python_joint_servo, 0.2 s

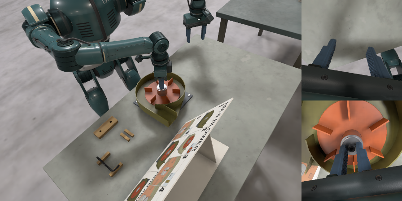R joints 96 -3 -101 75 -81 81 23, 444 89 106, 0 0 -100, -80 60 0, 18. L joints 116 82 -109 121 -84 94 -164, 357 363 166, 1 0 -100, -38 -92 -1, 60. Torso joints 404. Base. Camera 950 -252 728, -57 31 -76, 58 81 -10
right.servo_j([1.681, -0.047, -1.761, 1.316, -1.413, 1.415, 0.409])
right.gripper.move(0.018)
left.servo_j([2.026, 1.428, -1.901, 2.110, -1.463, 1.639, -2.862])
left.gripper.move(0.060)
torso.move(0.404)
base.move(0.000, 0.000, 0.000)

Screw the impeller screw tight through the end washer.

right.servo_j([1.665, -0.044, -1.741, 1.318, -1.434, 1.430, -0.059])
